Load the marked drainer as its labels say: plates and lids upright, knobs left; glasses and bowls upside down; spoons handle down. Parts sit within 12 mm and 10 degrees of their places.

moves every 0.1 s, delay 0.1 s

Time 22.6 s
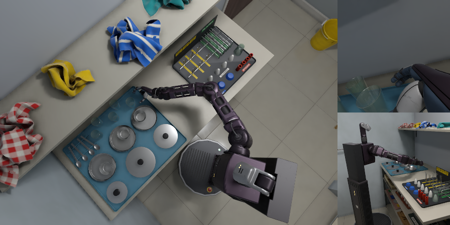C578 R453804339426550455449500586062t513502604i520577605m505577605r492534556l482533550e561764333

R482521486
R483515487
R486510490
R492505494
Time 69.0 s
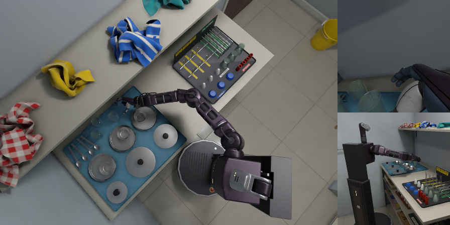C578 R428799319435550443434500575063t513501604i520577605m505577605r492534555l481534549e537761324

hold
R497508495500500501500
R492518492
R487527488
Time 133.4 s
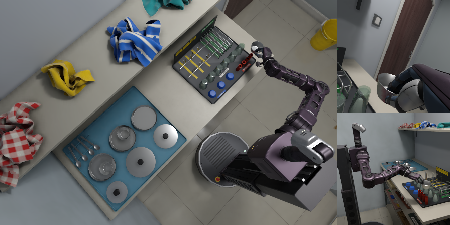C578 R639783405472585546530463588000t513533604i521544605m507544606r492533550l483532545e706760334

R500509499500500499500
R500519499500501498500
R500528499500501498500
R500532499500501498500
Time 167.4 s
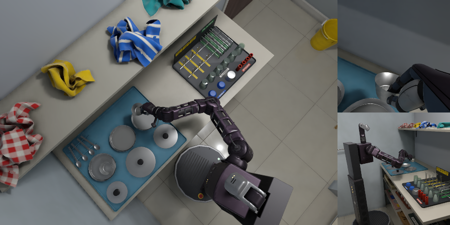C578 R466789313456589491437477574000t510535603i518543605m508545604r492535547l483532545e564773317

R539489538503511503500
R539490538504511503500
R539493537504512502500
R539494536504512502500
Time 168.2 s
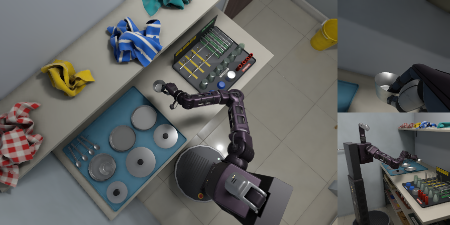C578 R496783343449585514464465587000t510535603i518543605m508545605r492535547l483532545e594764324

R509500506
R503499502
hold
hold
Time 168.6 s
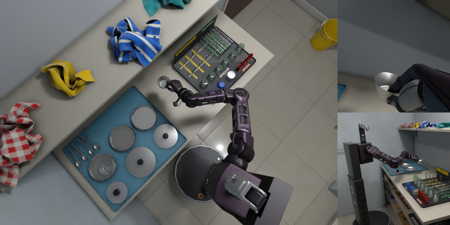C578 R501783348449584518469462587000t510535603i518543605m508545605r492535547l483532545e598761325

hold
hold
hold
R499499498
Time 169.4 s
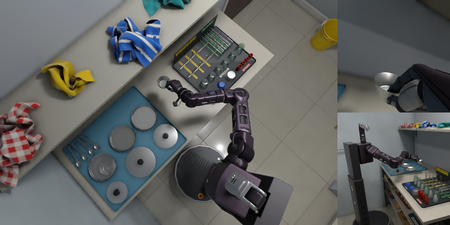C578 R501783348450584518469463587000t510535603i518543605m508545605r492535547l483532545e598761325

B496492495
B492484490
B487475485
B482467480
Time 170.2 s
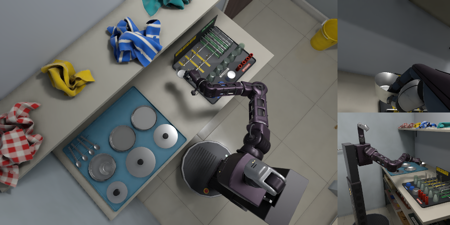C578 R532783366451584523477463590000t510535603i518543605m508545605r492535547l483532545e628761335

B470445465
B469443464
B469444464
B470445465
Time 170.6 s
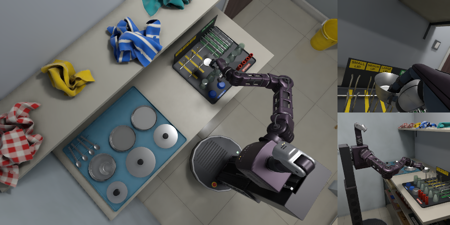C578 R568783383454584527485463592000t510535603i518543605m508545605r492535547l483532545e664761343

B471448467
R498499498 B473450469
B476456473
B480463477
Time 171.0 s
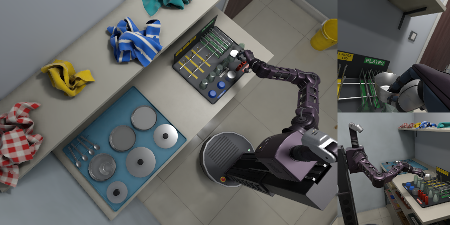C578 R614783398457584532496463593000t510535603i518543605m508545605r492535547l483532545e700761348

B484469480
B488476485
B492484491
B496493496
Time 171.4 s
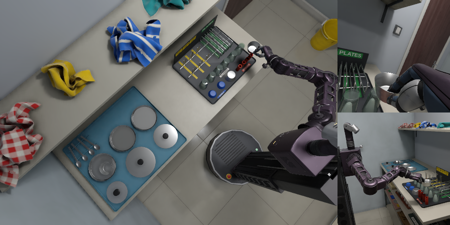C578 R638782404459584535501462593000t510535603i518543605m508545605r492535547l483532545e722761349

hold
hold
hold
hold
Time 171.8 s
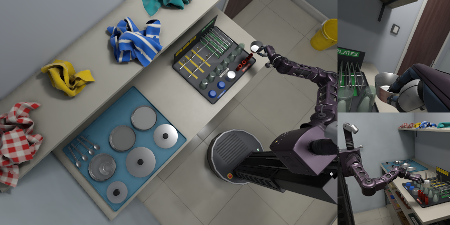C578 R642782405459584535502462593000t510535603i518543605m508545605r492535547l483532545e725761349

hold
hold
hold
R501509499498500502500
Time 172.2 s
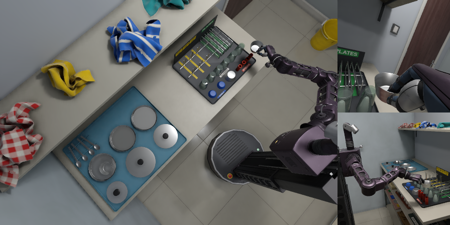C578 R642783405459584535502463593000t510535603i518543605m508545605r492535547l483532545e725761349

R503519499496500504500
R505529499495501505500
R504533498495500505500
R502532498
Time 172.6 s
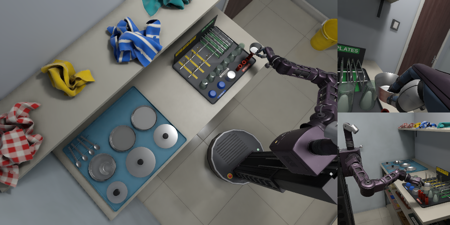C578 R643789405456584532504467594000t510535603i518543605m508545605r492535547l483532545e726763348

R501527498499500502500
R500521499
R500515499
R499508499
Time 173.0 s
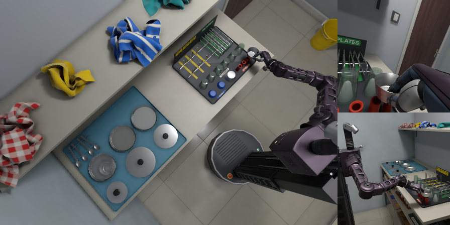C578 R644801405453583529505470595000t510535603i518543605m508545605r492535547l483532545e727767345

hold
hold
hold
Rt503514494i499492497m498493497
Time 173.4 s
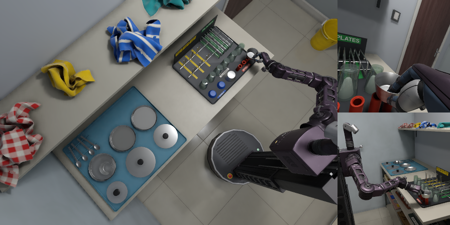C578 R644803405453583529505470595000t510535603i518543605m508545605r492535547l483532545e726768345

Rt501500500i500500501m500499500
Rt500498500i500502500m500502500
Rt500496500i500504500m501504500
Rt501490500i500514500m500510499r500500501l500500501
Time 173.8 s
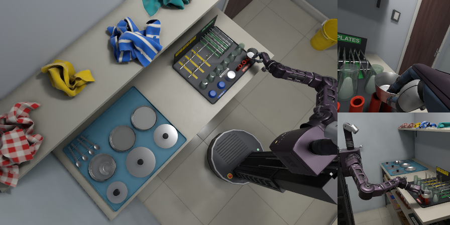C578 R644803405453583529505470595000t510533604i518544606m508546605r492535547l483532545e726768345

Rt502475500i501523500m500519500
Rt502478501m498518500r500499505l500501503
Ri501516499m499514500r500499504
Rt501494500m498507500
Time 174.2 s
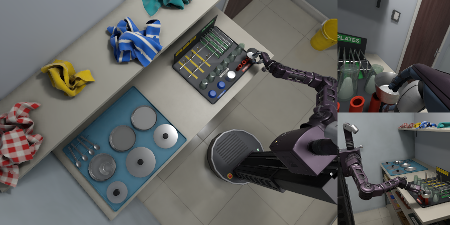C578 R644803405453583529505470595037t511514604i519563606m508563605r492535549l483532547e726768345

Rr500500502l500500502
hold
Rr499500502
hold
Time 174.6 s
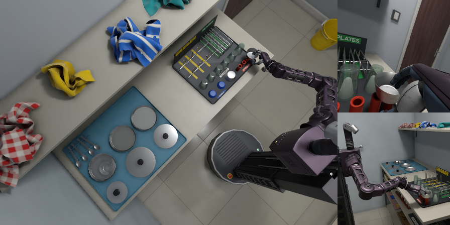C578 R644803405453583529505470595049t512508604i519570605m506570605r492534553l482533549e726768345

Rr500500502
R502494498
R505485495
R510480496499499503500
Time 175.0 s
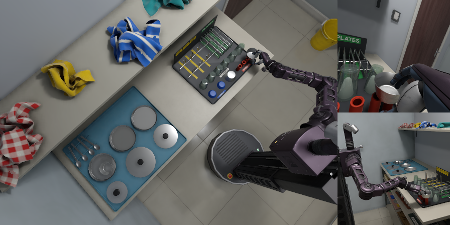C578 R644802405453583529505470595050t512508604i519571605m506570605r492534555l482533550e727768345

R514482502499497508500
R517487508498496514500
R518493511498495517500
R517496513498494519500
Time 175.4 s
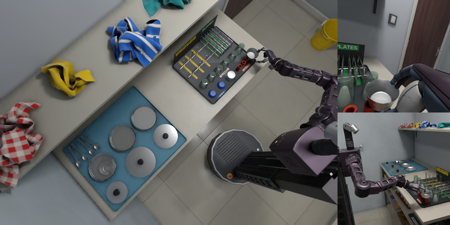C578 R649795406444578526505472596050t512508604i519571605m506570605r492534555l482533550e734760344

R517497513498494519500
R515498512497493519500
R512502509497493519500
R508506507497494519500
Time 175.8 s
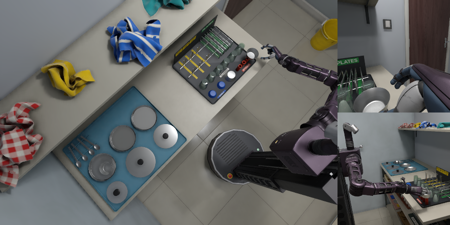C578 R655794410426564519504476597050t512508604i519571605m506570605r492534555l482533550e739756340

R506510504498495518500
R504511503498494519500
R503512503498494519500
R502511503497494519500e482534493
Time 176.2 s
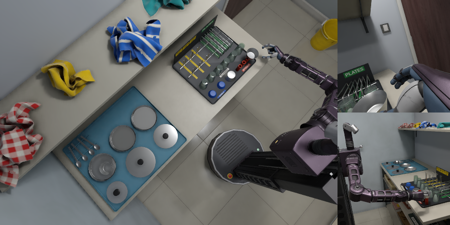C578 R658796413409541509501481598050t512508604i519571605m506570605r492534555l482533550e738768336

R502511503497494518500e479531495
R502512502498494518500e477526499
R501510502498495517500e477520502
R501508501499496514500
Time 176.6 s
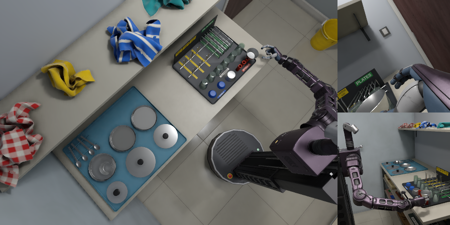C578 R659800414401516499497485599050t512508604i519571605m506570605r492534555l482533550e730780334

R500505501499497510500
R500503500499498506500
hold
hold
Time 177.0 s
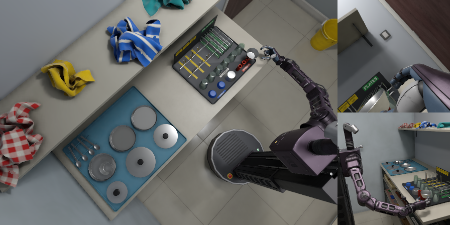C578 R659803415400500495495486599050t512508604i519571605m506570605r492534555l482533550e723784335

hold
Ri500501500
Rt500496501i500506502m499503501r499500503l500500501
Rt500489501i499511501m499510501r499501522l501498512
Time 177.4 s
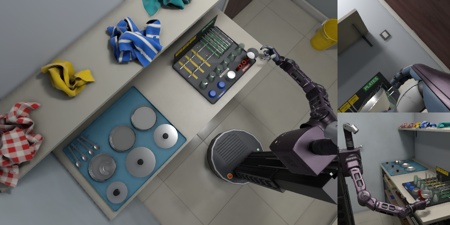C578 R660803415400500494494486599050t512508604i519571605m506570605r492534555l482533550e723784335

Rt500484499i498515499m498515500r497522543l499508532
Rt501486498m498516499r498545544l495534540
Ri499508498r498554525l492552526
Rr500534506l495545507
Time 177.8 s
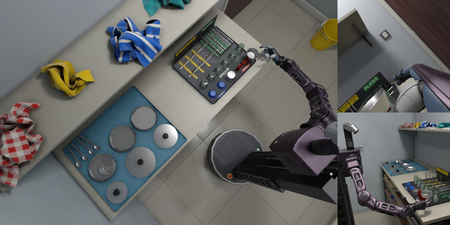C578 R660803415400500494494486599079t512494604i518586605m504584606r490551597l482539581e723784335

Rr501516498
Rr500507499l501511495
Rl500506497
hold
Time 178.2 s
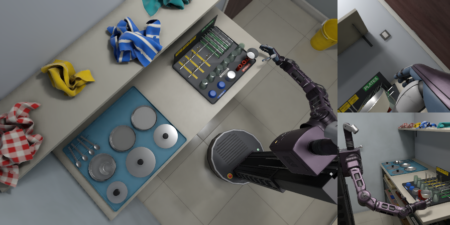C578 R660803415400500494495486599080t513490603i518589604m503589605r490586603l476583588e723784335

hold
hold
hold
hold
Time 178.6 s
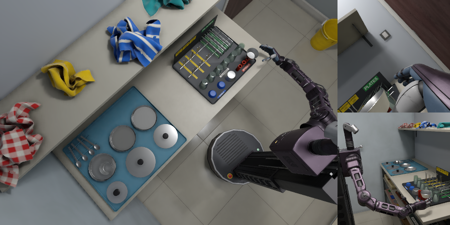C578 R660803415400500494495486599080t513490603i518589604m503589605r489590602l476588586e723784335

hold
hold
hold
hold
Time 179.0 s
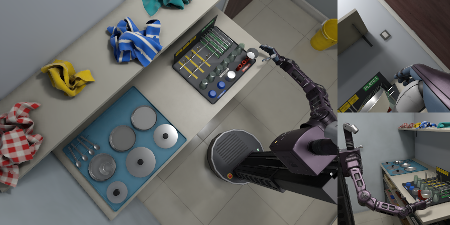C578 R660803415400500494495486599080t513490603i518589604m503589605r489590602l476588586e723784335

hold
hold
hold
hold
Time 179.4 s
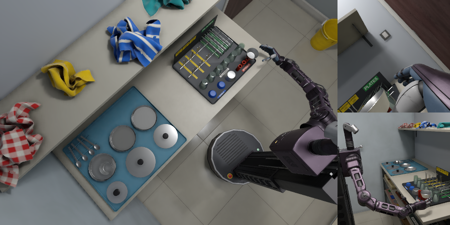C578 R660803415400500494495486599080t513490603i518589604m503589605r489590602l476588586e723784335

hold
hold
hold
hold
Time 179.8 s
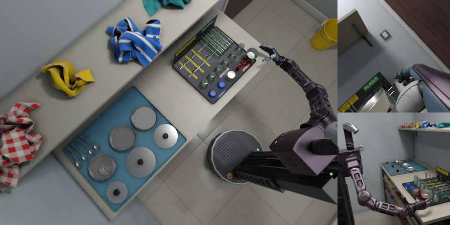C578 R660803415400500494495486599080t513490603i518589604m503589605r489590602l476588586e723784335

hold
hold
hold
hold
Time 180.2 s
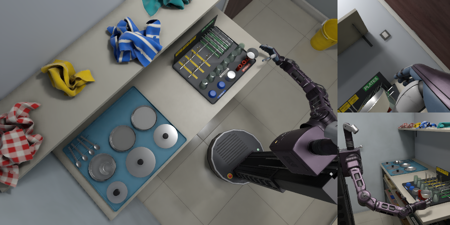C578 R660803415400500494495486599080t513490603i518589604m503589605r489590602l476588586e723784335

hold
hold
hold
hold
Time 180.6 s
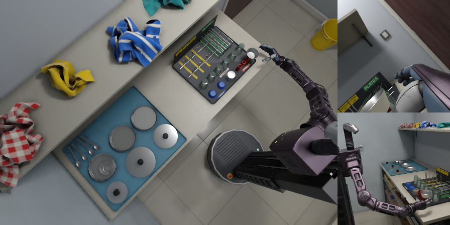C578 R660803415400500494495486599080t513490603i518589604m503589605r489590602l476588586e723784335

hold
hold
R490502498
R482504498
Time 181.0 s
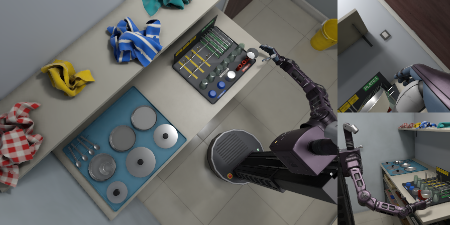C578 R660803415400500494495486599080t513490603i518589604m503589605r489590602l476588586e723784335

R475504497
R475502498501501500500
R476501497
R478499498
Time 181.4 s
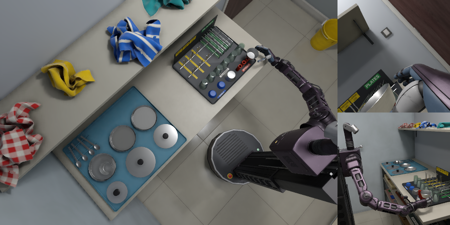C578 R651804414400500495495486599080t513490603i518589604m503589605r489590602l476588586e719787335

R481499498
R484499499
R490500499
hold
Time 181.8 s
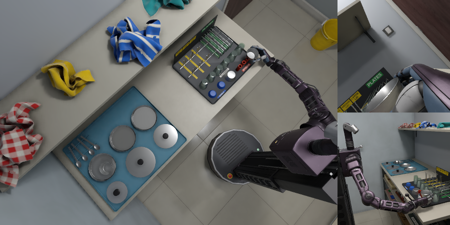C578 R644804414400500495495485599080t513490603i518589604m503589605r489590602l476588586e715789336

hold
hold
hold
hold
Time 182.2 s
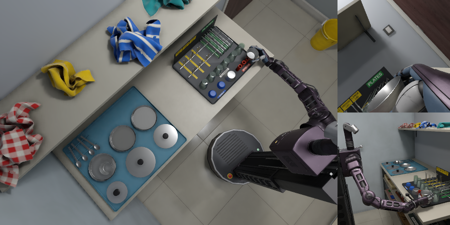C578 R643804414400500495495485599080t513490603i518589604m503589605r489590602l476588586e714789336

hold
hold
hold
hold
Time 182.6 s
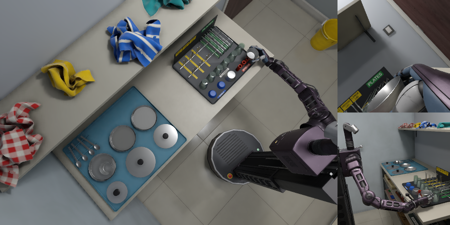C578 R643804414400500495495485599080t513490603i518589604m503589605r489590602l476588586e714789336

hold
hold
hold
hold
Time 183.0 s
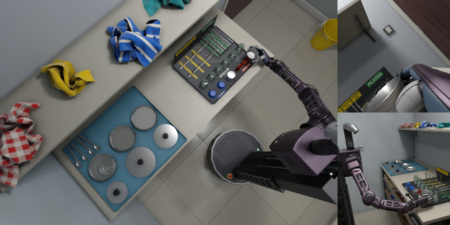C578 R643804414400500495495485599080t513490603i518589604m503589605r489590602l476588586e714789336

hold
hold
hold
hold
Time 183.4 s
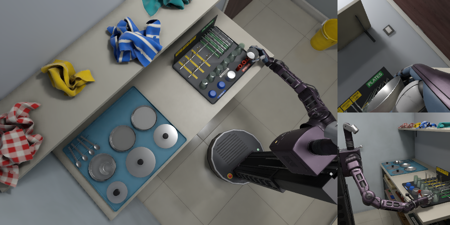C578 R643804414400500495495485599080t513490603i518589604m503589605r489590602l476588586e714789336

hold
hold
hold
hold
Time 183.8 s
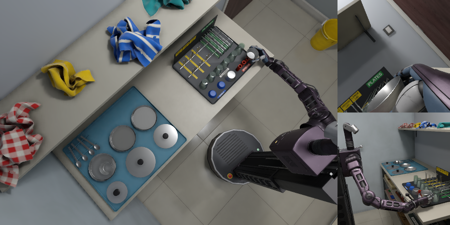C578 R643804414400500495495485599080t513490603i518589604m503589605r489590602l476588586e714789336

hold
Rt501506501m500497500
Rt502517501m500484500
Rm500482500
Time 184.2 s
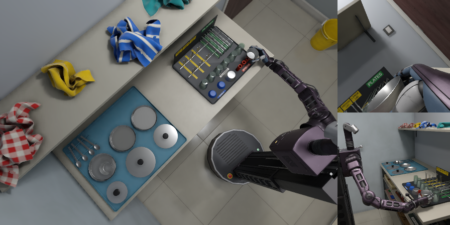C578 R643804414400500495495485599080t513490603i518589604m503589605r489590602l476588586e714789336

Rm500484500
Rt501507500m500486500
Rt501511500m500485499
Rt501514500
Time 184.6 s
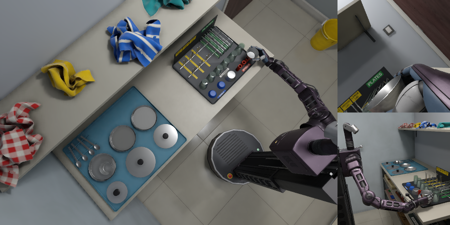C578 R643804414400500495495485599068t516502604i518589604m503576606r489590602l476588586e714789336

Rt501518499
Rt500519500
Rt499520500
hold
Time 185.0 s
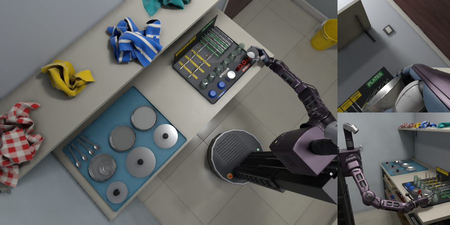C578 R643804414400500495495485599067t518503604i518589604m502575606r489590602l476588586e714789336

hold
R502488498
R503478497502499499500
R499476494508497498500
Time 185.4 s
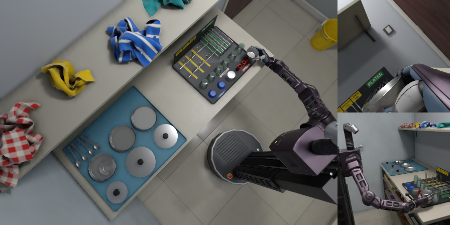C578 R643803414400500495495485599066t518504605i518590604m502576606r489590602l476588586e715789336

R492481490514495497500
R486487488517494496500
R484491487518494496500
R483493486519494496500
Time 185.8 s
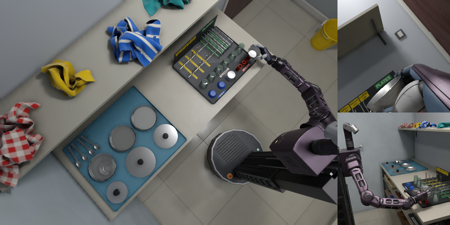C578 R642796411400504491490473596066t518504605i518590604m502576606r489590602l476588586e718787337

R483494486519493496500
R484494486519493495500
R484494486519494495500
R484495486519494496500
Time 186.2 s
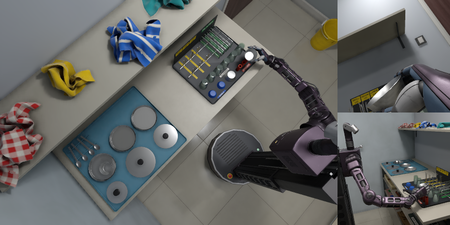C578 R634793405402514484479448583066t518504605i518590604m502576606r489590602l476588586e714788338

R484495486519494496500
R485495486519494496500
R485494486519494496500
R485494487518493496500
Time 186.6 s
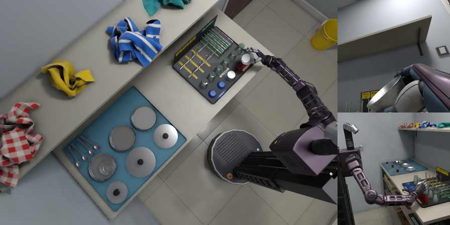C578 R628792400405525481469430564066t518504605i518590604m502576606r489590602l476588586e711788339

R485495487518493496500
R486495487519494496500
R486495486519494496500
R486496486519494496500
